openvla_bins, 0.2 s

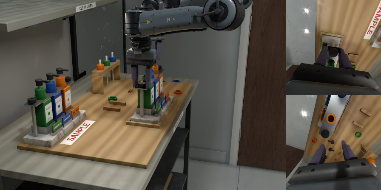R 33 -158 1550, 0 94 34, -95 11 -30, 52. L -4 -41 1321, 1 94 34, -95 -9 29, 37. Base. Camera 580, 0 -94 -34

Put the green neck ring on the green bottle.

119 146 144 128 75 108 142 128 128 128 128 67 107 100 128 128 128
